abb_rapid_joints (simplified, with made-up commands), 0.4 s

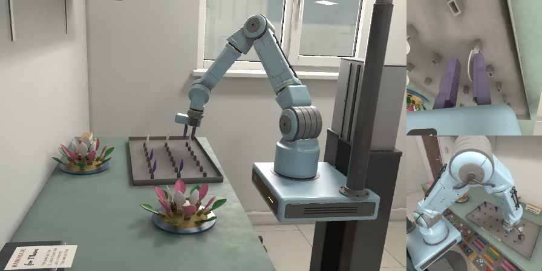R joints 76 40 38 119 -52 31 -96, 387 -335 61, 16 -4 -99, -97 16 -16, 19. Torso joints 473. Base. Camera 580 1236 508, -15 -95 -27, -99 14 4
MoveAbsJ [76.1,39.8,37.8,118.6,-51.7,30.6,-95.8], v10, fine, tool0;
g_MoveTo 19.0;
Set_torso [472.9];
Set_base [0.0,0.0,0.0];

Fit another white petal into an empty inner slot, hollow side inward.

g_MoveTo 0.0;
